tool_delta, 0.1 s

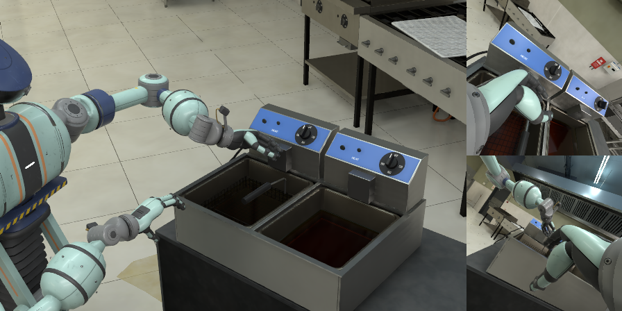R -207 985 1469, 43 74 51, 49 -67 56, 88, tips 15 -5 124, 21 98 126, 4 98 126, -13 98 122. L 90 906 1683, 81 38 -44, -38 -24 -90, 30, tips 15 -24 124, 21 -69 125, 4 -70 125, -13 -70 121. Camera 1153, -1 48 88, 100 3 0

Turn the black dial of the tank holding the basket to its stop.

R500500500500500500499t500500500i500499500m500500500r500500500 L509493500502519471499t500500500i500500500m500500500r500500500
